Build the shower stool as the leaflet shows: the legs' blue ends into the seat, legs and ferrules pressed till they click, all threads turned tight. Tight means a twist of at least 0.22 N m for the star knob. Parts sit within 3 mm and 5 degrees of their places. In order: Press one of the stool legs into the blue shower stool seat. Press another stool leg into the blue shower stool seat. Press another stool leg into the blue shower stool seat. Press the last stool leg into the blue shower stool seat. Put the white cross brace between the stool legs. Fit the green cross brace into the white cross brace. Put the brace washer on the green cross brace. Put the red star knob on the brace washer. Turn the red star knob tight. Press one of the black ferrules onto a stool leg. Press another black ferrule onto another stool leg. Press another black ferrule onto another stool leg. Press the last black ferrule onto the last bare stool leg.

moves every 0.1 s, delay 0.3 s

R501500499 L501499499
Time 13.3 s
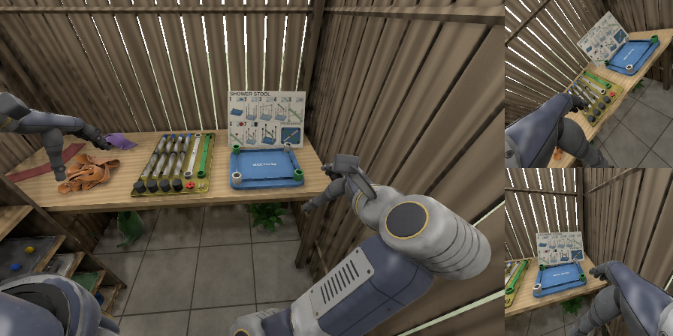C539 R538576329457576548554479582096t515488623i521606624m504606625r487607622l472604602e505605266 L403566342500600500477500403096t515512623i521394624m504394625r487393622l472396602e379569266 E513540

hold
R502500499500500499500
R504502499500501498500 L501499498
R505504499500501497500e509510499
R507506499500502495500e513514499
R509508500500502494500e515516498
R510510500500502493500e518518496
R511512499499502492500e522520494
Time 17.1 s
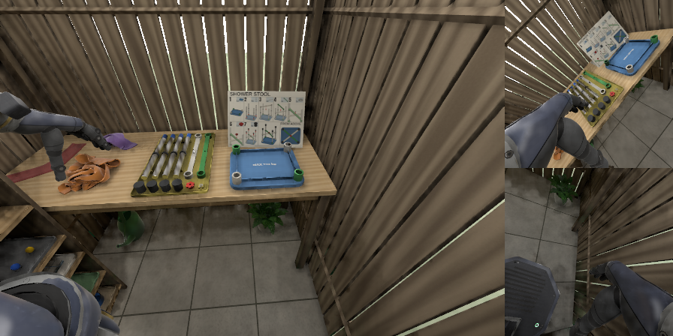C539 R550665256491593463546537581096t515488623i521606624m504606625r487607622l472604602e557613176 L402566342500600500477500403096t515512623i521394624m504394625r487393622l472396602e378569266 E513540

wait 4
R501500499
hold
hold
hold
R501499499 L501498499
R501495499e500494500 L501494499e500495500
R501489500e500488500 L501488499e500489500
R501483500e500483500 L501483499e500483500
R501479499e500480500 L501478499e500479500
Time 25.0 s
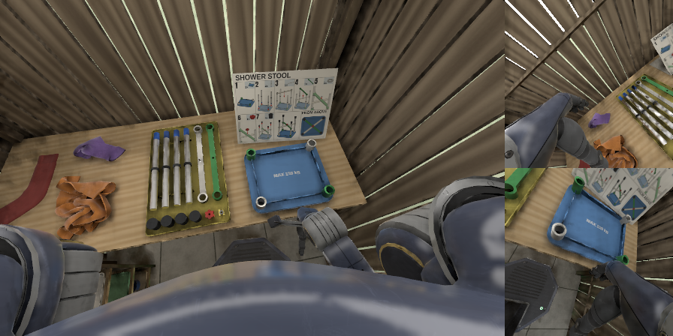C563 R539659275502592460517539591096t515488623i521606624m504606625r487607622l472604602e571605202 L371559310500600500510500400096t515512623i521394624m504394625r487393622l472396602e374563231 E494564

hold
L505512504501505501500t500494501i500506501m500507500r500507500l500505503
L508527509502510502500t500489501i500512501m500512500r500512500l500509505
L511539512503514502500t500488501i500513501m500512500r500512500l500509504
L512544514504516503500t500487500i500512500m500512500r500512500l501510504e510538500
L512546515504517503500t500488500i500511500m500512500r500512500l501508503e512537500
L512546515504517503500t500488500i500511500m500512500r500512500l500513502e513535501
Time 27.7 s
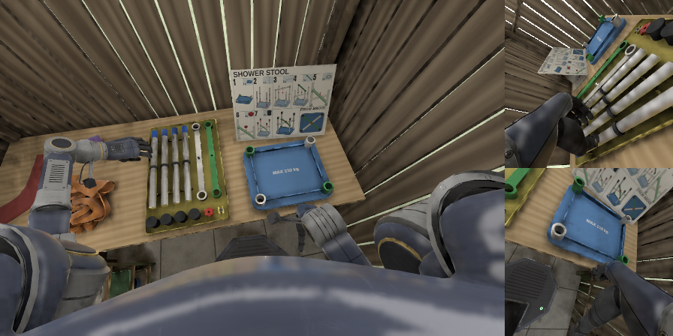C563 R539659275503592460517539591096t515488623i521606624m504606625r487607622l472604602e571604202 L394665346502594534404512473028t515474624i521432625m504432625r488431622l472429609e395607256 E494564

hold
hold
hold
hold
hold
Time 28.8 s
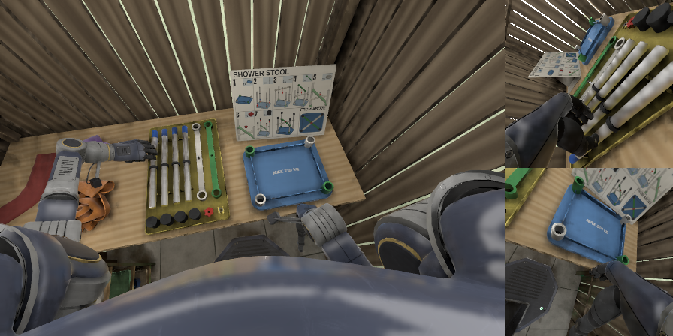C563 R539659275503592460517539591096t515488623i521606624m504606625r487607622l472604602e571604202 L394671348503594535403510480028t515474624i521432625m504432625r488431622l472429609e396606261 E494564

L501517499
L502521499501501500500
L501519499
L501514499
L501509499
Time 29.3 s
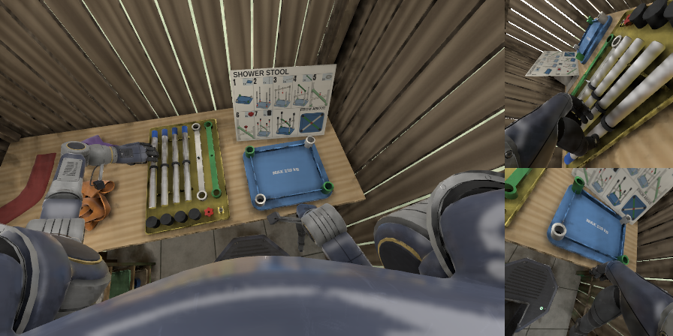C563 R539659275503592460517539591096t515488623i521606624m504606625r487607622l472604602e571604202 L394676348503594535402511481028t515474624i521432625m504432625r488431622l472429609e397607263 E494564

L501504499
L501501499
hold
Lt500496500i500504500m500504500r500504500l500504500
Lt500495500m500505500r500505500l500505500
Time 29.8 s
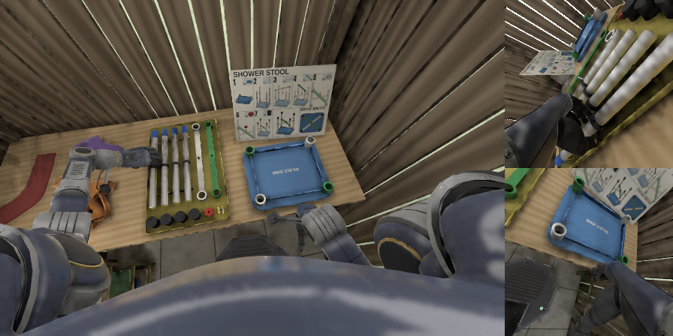C563 R539659275502592460517539591096t515488623i521606624m504606625r487607622l472604602e571604202 L394682348503593536402511481028t515474624i521432625m504432625r488431622l472429609e399607266 E494564

Li500505500m500505500r500505500l500505500
Lt500499500i500501500m500501500r500505500l500505500
Lt500495498i500502499r500504500l500504500
Lt501491498i500504499m500502499
Lt501489497i500506499
Lm500503498
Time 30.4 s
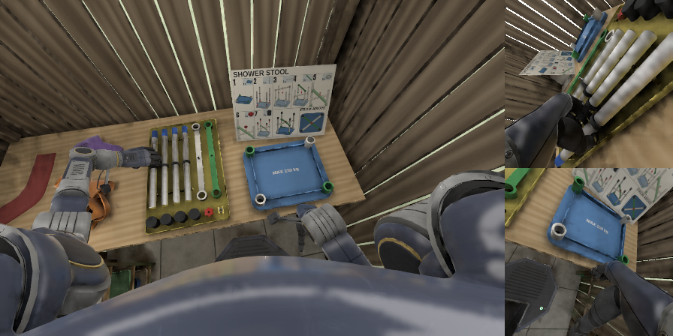C563 R539659275502592460517539591096t515488623i521606624m504606625r487607622l472604602e571604202 L394682348503593536402511481022t515472625i521434626m504435626r488438622l472436609e399607266 E494564

Lt501489497i500507498m500504498r500502499l500501500
Lm500505499
Ll500501500
L501497499m500504499r500501500
L502486499499499500500
L504474500498499500500
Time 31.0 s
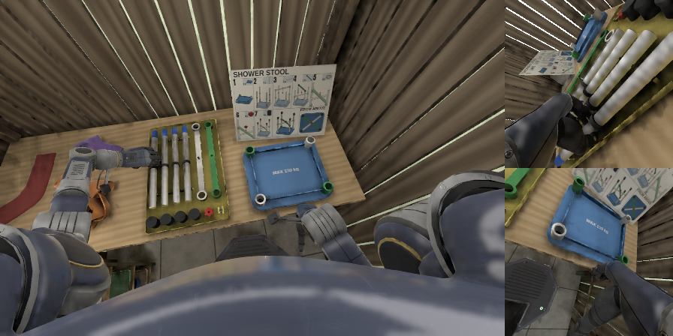C563 R539659275502592460517539591096t515488623i521606624m504606625r487607622l472604602e571604202 L394682348503593536402511481020t515470624i521435625m504435625r487440621l472438609e399607266 E494564

L513466501494497498500e492496489
L523463502490495496500e492494493
L531462503487494495500e493494499
L535462503484493494500
L536462504483493494500
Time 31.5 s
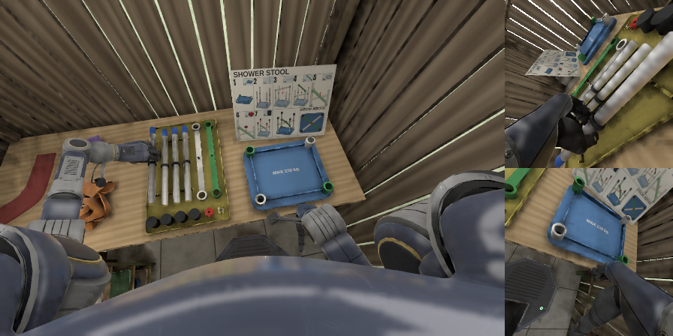C563 R539659275503592460517539591096t515488623i521606624m504606625r487607622l472604602e571604202 L398671348504595530403511477020t516470624i522435625m504436625r487440621l472439609e397607262 E494564

L536462504484493494500
L537463504484492494500
L539465503484492493500e497490516
L542469504486492492500e499491516
L545473505488492492500
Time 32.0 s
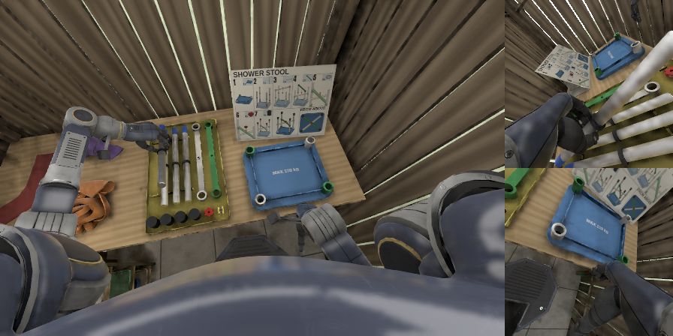C563 R539659275503592460517539591096t515488623i521606624m504606625r487607622l472604602e571604202 L417651349512599502408512462020t515470624i522435625m504436625r487440621l472439609e394603265 E494564

L547478506490492491500
L549484506491492491500
L551488506493492491500
L551490506495492490500e513508508
L551492506495492490500e513507508
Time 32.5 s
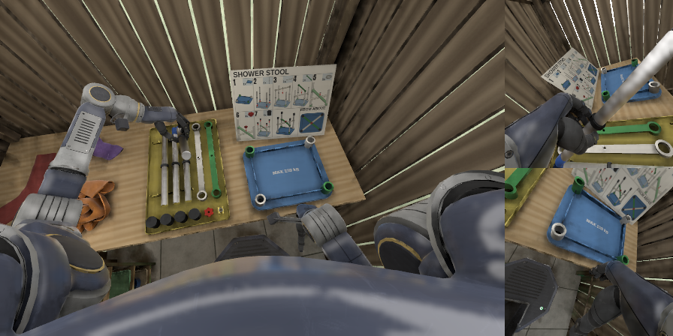C563 R539659275503592460517539591096t515488623i521606624m504606625r487607622l472604602e571604202 L441637351528594481417513446020t515470624i522435625m504436625r487440621l472439609e395600273 E494564

L551492506495492490500e515508509
L551492507495492490500e516509509
L550491507495492490500e517509509
L550492506495492490500e518508508
L551492506495492490500e519507508
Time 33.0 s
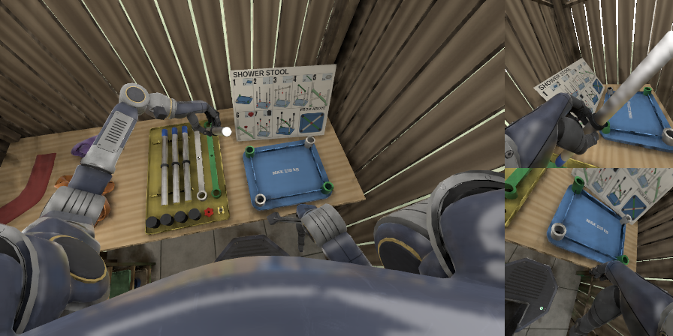C563 R539659275502592460517539591096t515488623i521606624m504606625r487607622l472604602e571604202 L470632355547585476429520432020t515471624i522435625m504436625r487440621l472439609e403604278 E494564

L551492506495492490500e519507509
L550493506495492490500e520506509
L550493506495491490500e521505509
L551492506495491490500e522504510
L551492506495492490500e523503511
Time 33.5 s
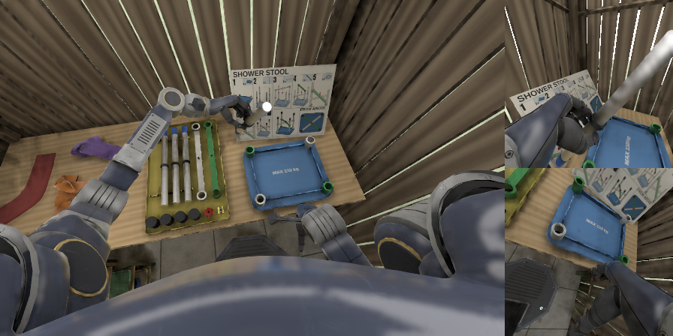C563 R539659275502592460517539591096t515488623i521606624m504606625r487607622l472604602e571604202 L498627359565572476444524421020t515471624i522435625m504436625r487440621l472439609e412608283 E494564

L550493506495492490500e525502512
L550493506495492490500e526500512
L551492505495491490500
L551493506495491491500
L550497506495492491500
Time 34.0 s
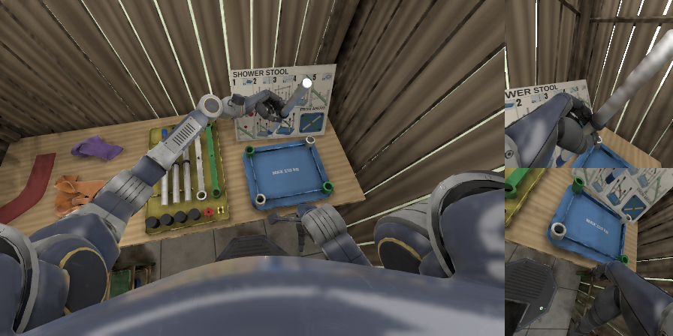C563 R539659275502592460517539591096t515488623i521606624m504606625r487607622l472604602e571604202 L527623362580556480461524411020t515471624i522435625m504436625r487440621l472439609e425610289 E494564

L546504506496492491500
L540511504496493492500
L529514503497494494500t499489497i499506498r500501500
L519513502498495496500
L509508501499497498500
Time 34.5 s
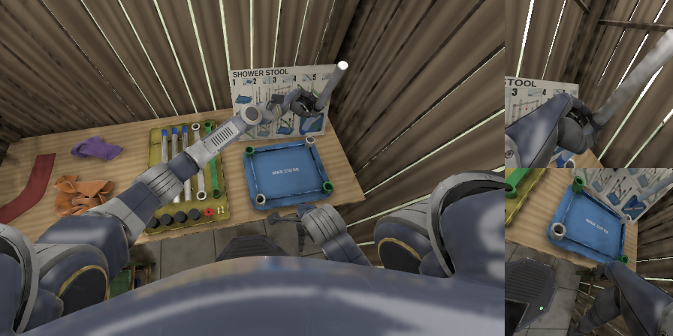C563 R538659275502592460517539591096t515488623i521606624m504606625r487607622l472604602e570604202 L554622366591539487478520404020t515471624i522436625m504436625r487440621l472439609e443609294 E494564

L502502499500499499500
hold
hold
hold
hold
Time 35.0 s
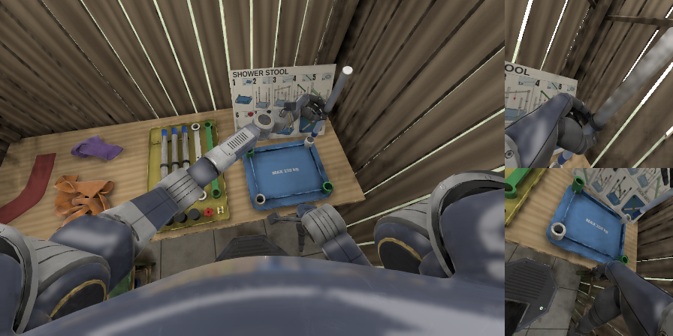C563 R538659275502592460517539591096t515488623i521606624m504606625r487607622l472604602e570604202 L562626367594534491484518403020t514470624i521436625m504435625r487440622l472439609e455612291 E494564

L498498499t501489497m501504498
hold
hold
L499499498
hold
hold
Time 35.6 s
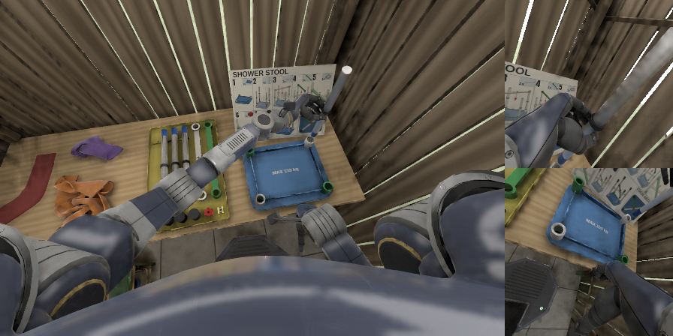C563 R538659275502592460517539591096t515488623i521606624m504606625r487607622l472604602e570604202 L561626367594534491484518403020t514470624i521436625m504435625r487440622l472439609e454612291 E494564

L500504496500499503500
L500509494499499506500e489492510
L499508496e492494508
L499506498e499500501
L499503498t502489497m500504499r500502499e502502498
L499501497e501501498
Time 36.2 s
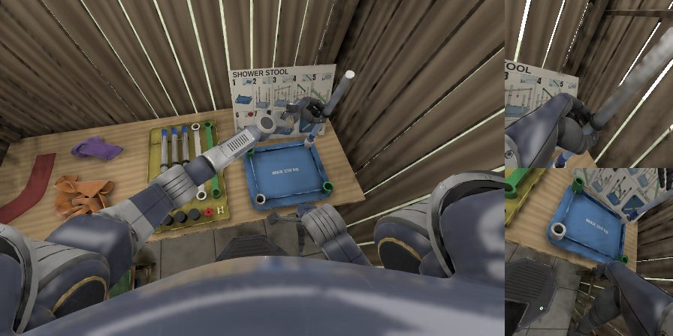C563 R538659275502592460517539591096t515488623i521606624m504606625r487607622l472604602e570604202 L561629366592539492484516403020t514470624i521436625m505435625r487440622l472439609e452610293 E494564

L499500496e499501499
L499500495e497501499
L498500497499500500500r501500500e497499501
L499500499497500500500e497496505
L501499505494500501500e500489512
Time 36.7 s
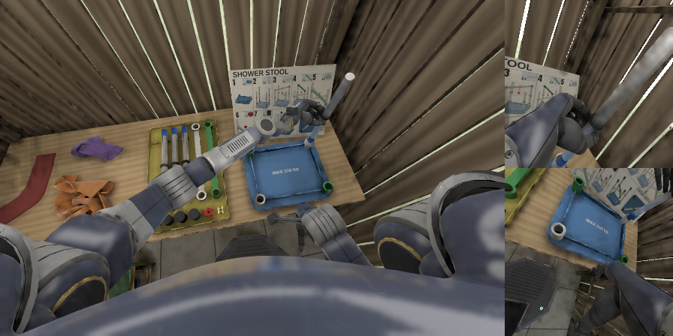C563 R538659275502592460517539591096t515488623i521606624m504606625r487607622l472604602e570604202 L561630365592539492484516403020t515471624i521436625m504436625r487441621l472439609e452611293 E494564

L502499512492500502500e505483517
L502499516490500502500
L502501515490500502500
L500504510494500501500
L500506503
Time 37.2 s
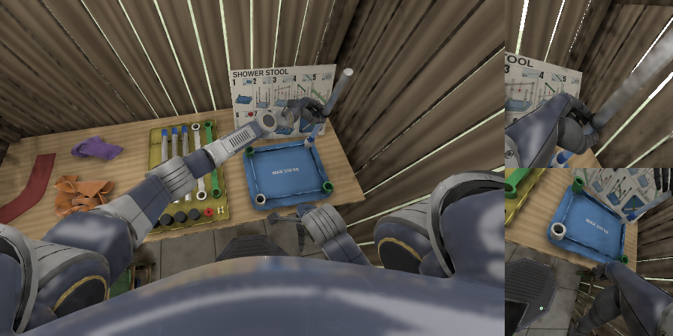C563 R538659275502592460517539591096t515488623i521606624m504606625r487607622l472604602e570604202 L562631368591540488484506402020t515471624i521436625m504435625r488440621l472439609e452607297 E494564

L499504500
hold
hold
hold
L499506499t504477492i499511497m500507497r500502499
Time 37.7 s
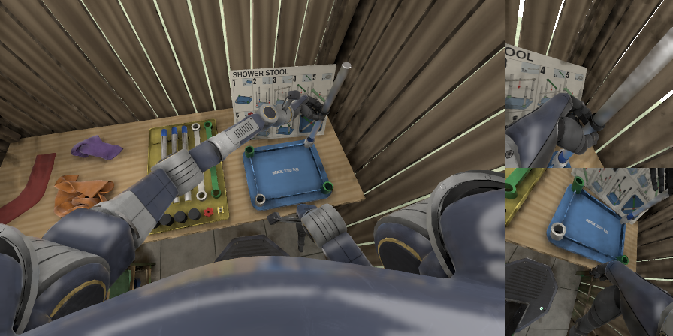C563 R538659275502592460517539591096t515488623i521606624m504606625r487607622l472604602e570604202 L562633372590540485484499401020t515471624i521436625m504436625r488440621l472439609e456603300 E494564

L499514499t506462482i499520493m500511495r500504499
L499517498t507455475i499525490m500514494r500505498
L499515498t507455475
L499513498i501526489m501515494r500506498l500501500
L499511499499499500500
L499515498
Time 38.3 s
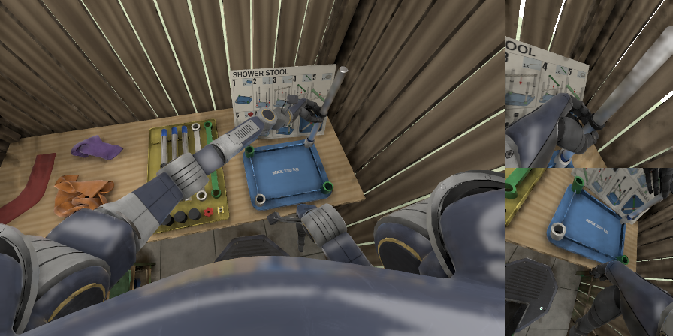C563 R538659275502592460517539591096t515488623i521606624m504606625r487607622l472604602e570604202 L562638372590540485484499401018t515469624i519436625m504436625r488440621l472439609e460605297 E494564

L499519497
L499518497498500501500
hold
hold
hold
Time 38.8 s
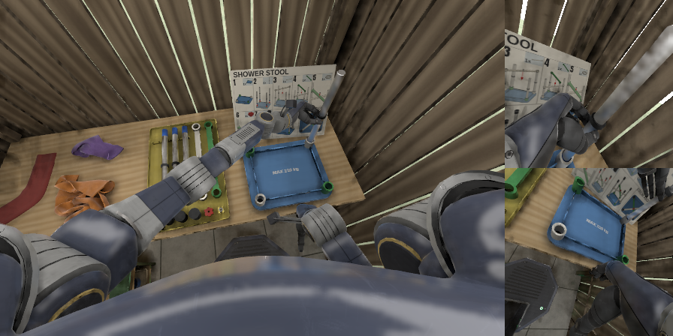C563 R539659275503592460517539591096t515488623i521606624m504606625r487607622l472604602e571604203 L563641373591538486485500401018t518469624i517436625m505437625r487441621l472439609e465605297 E494564

L500507498
L500500497t501464483i503521492m500510496r501503499
L500499498t500487496i502507498m500504499r500501500
L500499499t501501500i499499500m500499500r500499500l500499500
Lt501502500i499498500m500498500r500498500l500497500
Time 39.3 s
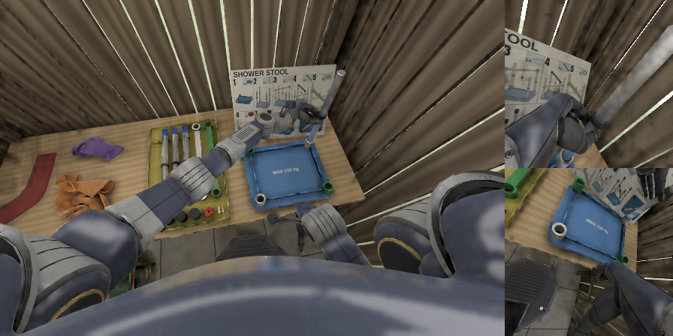C563 R539659275502592460517539591096t515488623i521606624m504606625r487607622l472604602e571604203 L563641373591538485484500401018t519469624i517436625m505437625r487442621l472440609e464605296 E494564

Lt501502500i499497500m500497500r500496500l500496500
Lt501503500i499496500m500496500r500495500l500495500
Lt499508500i501494500m500495500r500490500l500490500
Lt497506500i501497500r500491500l500491500
hold
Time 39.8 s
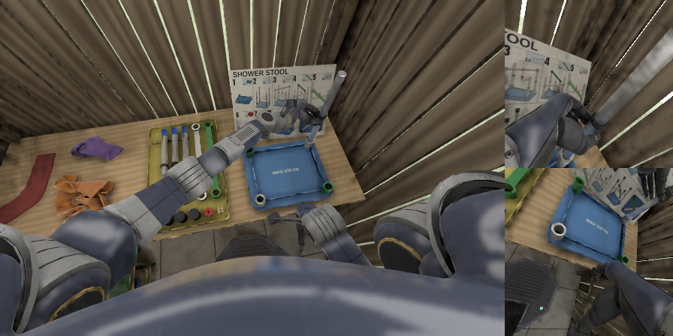C563 R538659275502592460517539591096t515488623i521606624m504606625r487607622l472604602e570604202 L562641372591539485485498401023t519472624i517433625m505434625r487440621l472437609e462605296 E494564

Lt498500500i501500500
L496499499i503500500r500499501
L484499501t499499500
L470500503501501500500t499497500i502503500m500503500r500502500l500502500
L457501500503503503500t500489498i500504499m500502499e464508498
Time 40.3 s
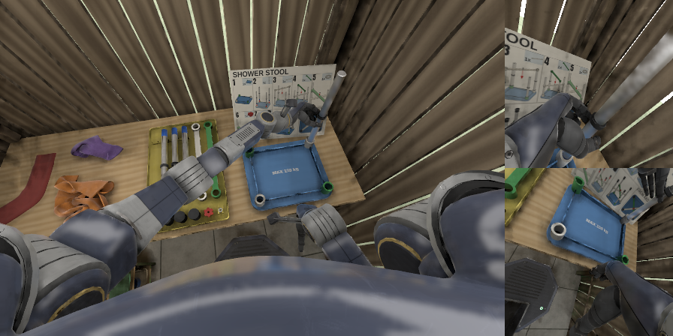C563 R538659275502592460517539591096t515488623i521606624m504606625r487607622l472604602e570604202 L562641372591539485485498401034t516478624i518429625m504429625r487429621l472427609e462605296 E494564

L450502496506505505500t500497500i500502500m499502500e457509495
L448504492508506507500t501489497i500505499m500503499
L450504489510508509500t502479493i500511498m500506499
L450504488510509510500t500498500i500501500m500500501
L450505489510509510500t499511503i500495501
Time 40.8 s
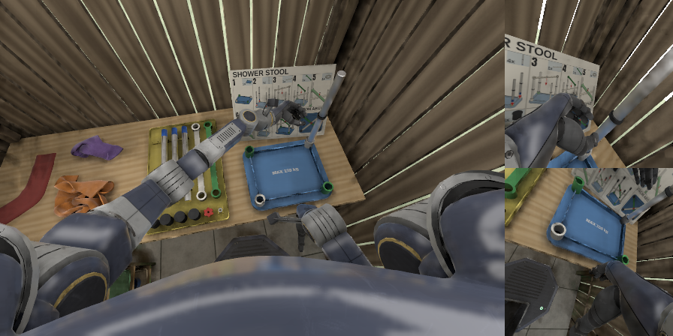C563 R538659275502592460517539591096t515488623i521606624m504606625r487607622l472604602e570604202 L545642373588544484481502402024t516471623i521432624m504431624r487430621l472428609e447609295 E494564

L450506489511509510500e472504485
L450505489511509510500e474502485
L450505489511510510500e477502485
L450505489512510510500e479502485
L450505489512510511500
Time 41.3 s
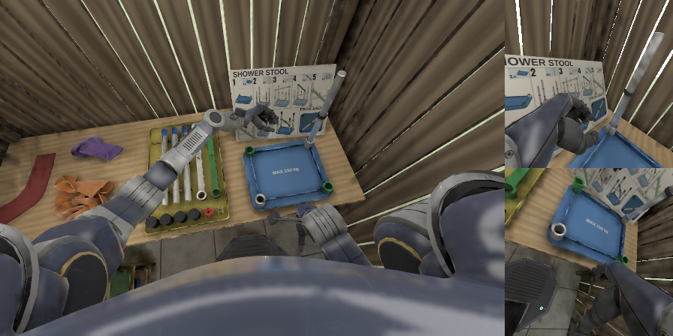C563 R538659275502592460517539591096t515488623i521606624m504606625r487607622l472604602e570604202 L517645368576562482466516407024t515472624i521433625m504432625r487431621l472429609e429613286 E494564

L451505488511510511500
L451506488511510511500
L450506489512510511500e483499486
L450505489512510511500e483498486
L450505489512509511500e484497486
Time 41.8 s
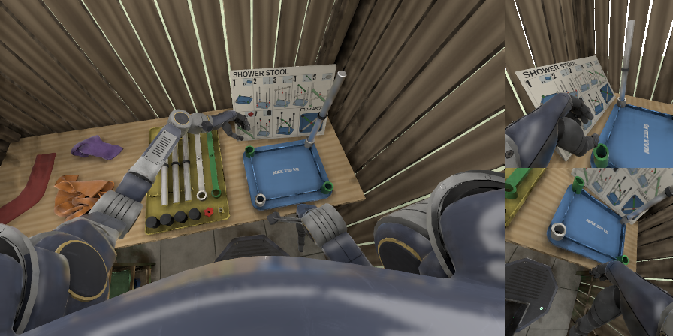C563 R539659275502592460517539591096t515488623i521606624m504606625r487607622l472604602e571604202 L490649362560579486447526420028t515474624i521432625m504432625r487431621l472429609e418615277 E494564

L451506488511509511500
L451506488511510511500
L451506488511510511500
L451506489511509511500
L451506488511508510500e487495488
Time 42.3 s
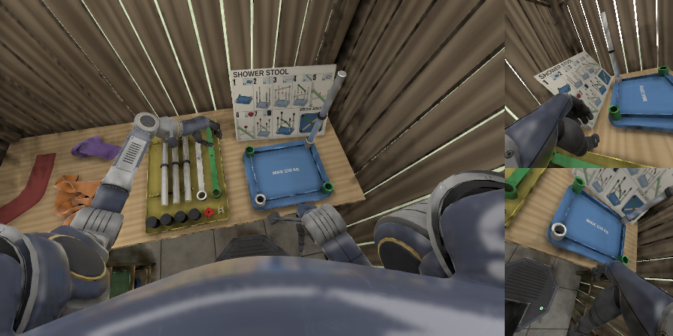C563 R539659275502592460517539591096t515488623i521606624m504606625r487607622l472604602e571604202 L462653357541591497429530436028t515474624i521432625m504432625r487431621l472429609e410615268 E494564

L451507488511508510500e486494488
L451507488510509510500
L452507488510509510500
L452508489510508510500
L454510490510508510500
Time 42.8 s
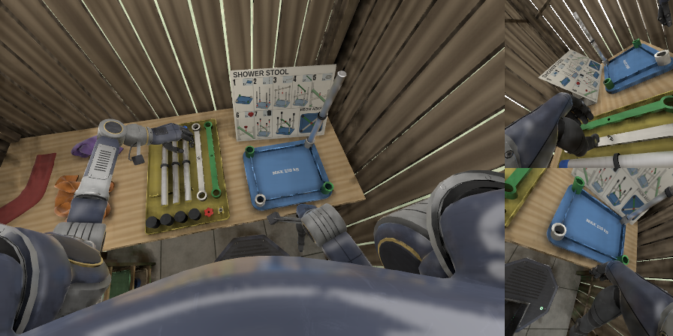C563 R539659275502592460517539591096t515488623i521606624m504606625r487607622l472604602e571604202 L434657352523597512414526456028t515474624i521432625m504432625r487431621l472429609e403613261 E494564

L465516495510508510500
L477522501509507509500
L488522504507505507500e499498505
L496518504505504505500
L500510503
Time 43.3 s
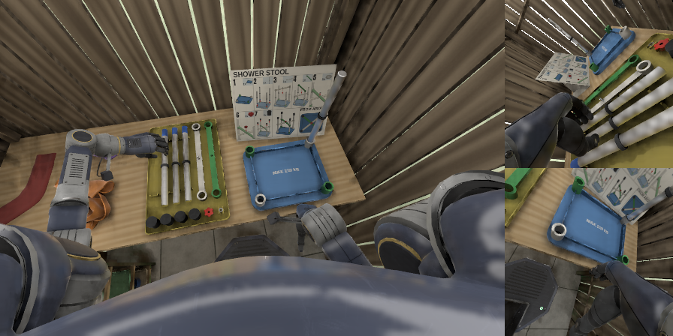C563 R539659275502592460517539591096t515488623i521606624m504606625r487607622l472604602e571604202 L409663348509596528405516474028t515474624i521432625m504432625r487431621l472429609e400611258 E494564

hold
hold
hold
hold
hold
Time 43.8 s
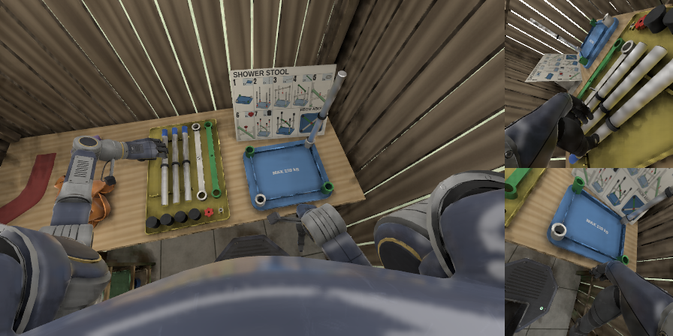C563 R539659275502592460517539591096t515488623i521606624m504606625r487607622l472604602e571604202 L405671350504594535402511481028t515474624i521432625m504432625r487431621l472429609e400610260 E494564

hold
L502500499
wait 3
L502508499501500501500
L502518500
L502521500
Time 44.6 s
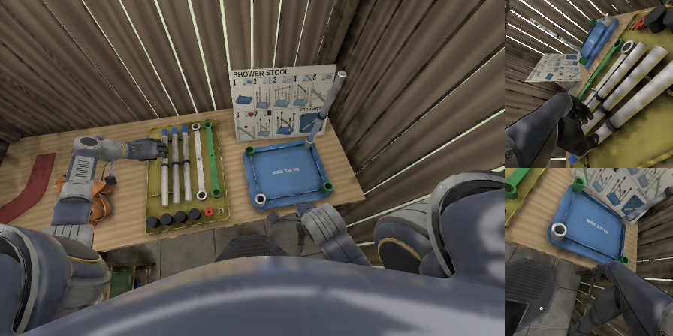C563 R539659275502592460517539591096t515488623i521606624m504606625r487607622l472604602e571604202 L406671350504594535402511481028t515474624i521432625m504432625r487431621l472429609e400611260 E494564

L501518499
L501514499
L500510499
hold
L501501499
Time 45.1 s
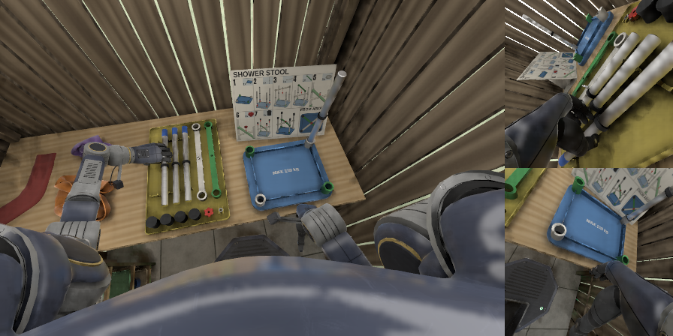C563 R539659275502592460517539591096t515488623i521606624m504606625r487607622l472604602e571604202 L406681350503593536402510481028t515474624i521432625m504432625r487431621l472429609e402612262 E494564

hold
Lt500495500i500503501m500505500r500504500l500505500
L501499499500501500500
Lt500495500i500504500m500506500r500504500l500505500
Lt500501500i500506500m500501500r500504500l500505500
Li500507500m500500499r500504500l500505500
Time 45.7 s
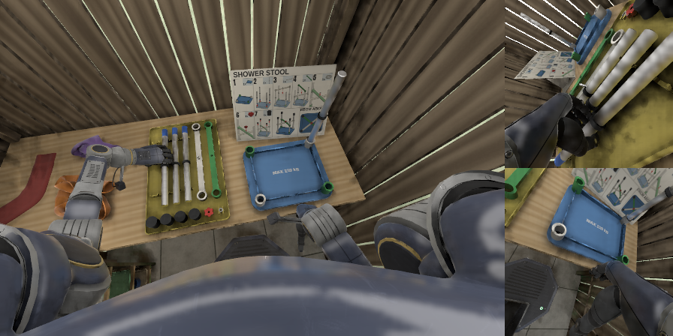C563 R539659275502592460517539591096t515488623i521606624m504606625r487607622l472604602e571604202 L406683350503593536402510481026t515474624i521432625m504433626r487431621l472430609e403612263 E494564

Lt500495499i500502499m500503499r500507500l501505500
Lt501489497i500503498m500504498
Lt501485496i500504498m500505499
Lm500504499l500501500
Lt501488497i500505499
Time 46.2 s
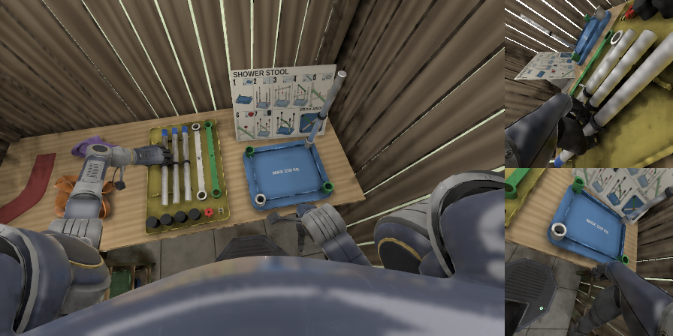C563 R539659275502592460517539591096t515488623i521606624m504606625r487607622l472604602e571604202 L406683350503593536402511482022t515474625i521437626m504436625r487439621l472438609e403612264 E494564

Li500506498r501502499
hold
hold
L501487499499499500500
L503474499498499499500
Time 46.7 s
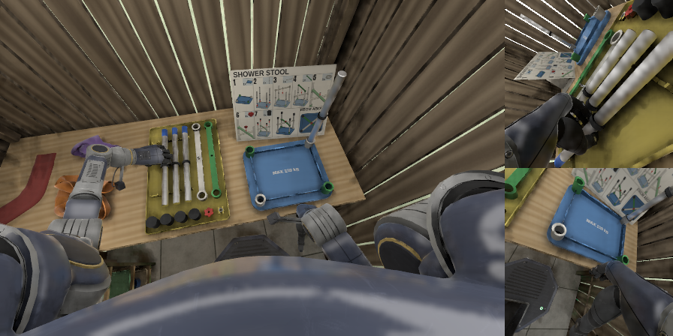C563 R539659275502592460517539591096t515488623i521606624m504606625r487607622l472604602e571604202 L406683350503593536402510482020t515471624i521436626m504436626r487441622l473440609e403612264 E494564

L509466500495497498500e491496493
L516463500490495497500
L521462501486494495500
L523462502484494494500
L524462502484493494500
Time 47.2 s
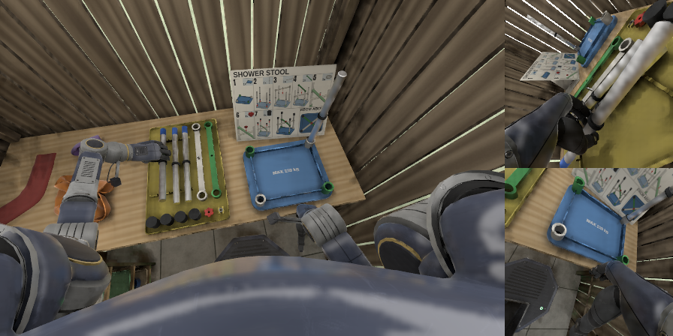C563 R539659275503592460517539591096t515488623i521606624m504606625r487607622l472604602e571604202 L408674350504595532403511479020t516471624i522436625m504436626r488442621l473440609e401611261 E494564

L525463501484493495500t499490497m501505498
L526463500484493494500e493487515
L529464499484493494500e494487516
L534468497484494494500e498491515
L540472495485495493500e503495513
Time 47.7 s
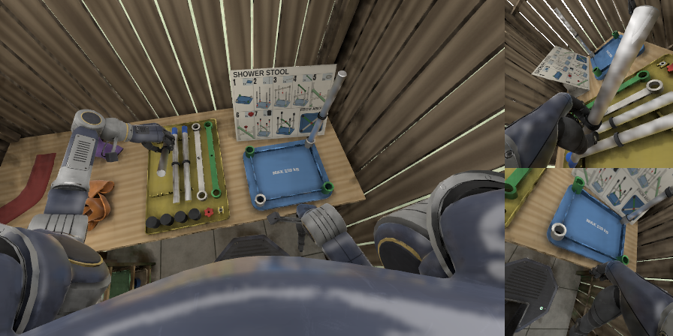C563 R539659275503592460517539591096t515488623i521606624m504606625r487607622l472604602e571604202 L420654350511599505407512464019t516470624i522437625m504436626r488442621l473440609e397606266 E494564

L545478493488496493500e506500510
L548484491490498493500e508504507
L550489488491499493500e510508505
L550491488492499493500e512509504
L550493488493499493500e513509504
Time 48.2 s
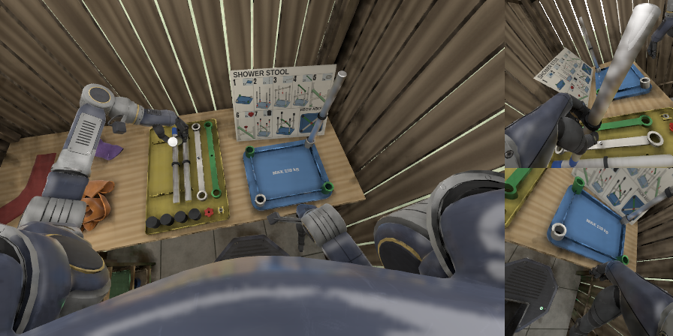C563 R539659275502592460517539591096t515488623i521606624m504606625r487607622l472604602e571604202 L440638347523595479413510452019t515470624i522437625m504436626r488442621l473440609e397602273 E494564

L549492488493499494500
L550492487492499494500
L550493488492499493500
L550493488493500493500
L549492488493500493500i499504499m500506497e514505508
